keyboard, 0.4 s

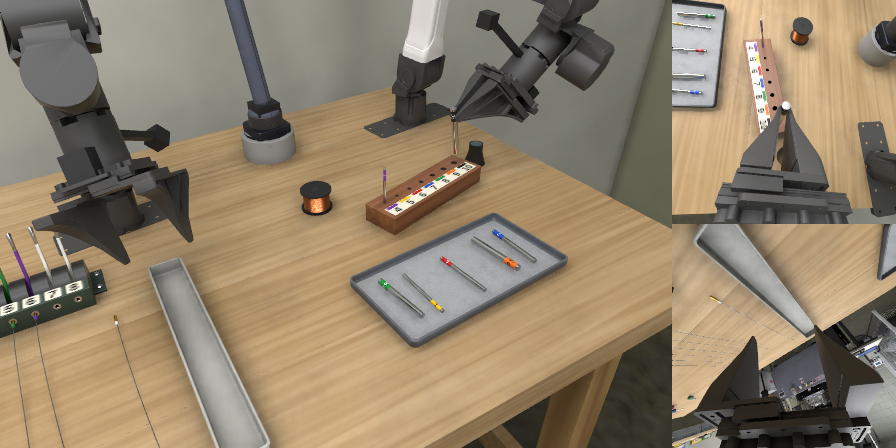R -220 343 468, 28 88 -39, 96 -26 11, 75. L 175 342 778, -67 68 -30, -39 2 92, 9. Camera 1309, -3 57 82, 100 5 0

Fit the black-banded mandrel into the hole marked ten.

L> f4 s1 j1 x9
